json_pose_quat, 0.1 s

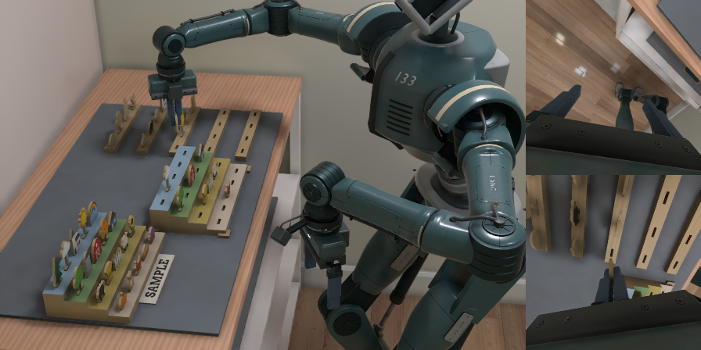R 487 -444 109, 0 -1 -100, -100 2 0, 4. L 369 282 130, 0 0 -100, 0 -100 0, 110. Base. Camera 799 1442 1129, -23 -82 -53, -96 29 -2
{"right": {"position": [0.487, -0.444, 0.109], "rotation": [0.003, 0.699, -0.715, 0.003], "gripper": 0.004}, "left": {"position": [0.369, 0.282, 0.130], "rotation": [0.000, 1.000, 0.000, 0.000], "gripper": 0.110}, "base": [0.000, 0.000, 0.000]}

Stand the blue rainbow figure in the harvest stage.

{"right": {"position": [0.487, -0.428, 0.111], "rotation": [0.002, 0.854, -0.520, -0.001], "gripper": 0.000}}
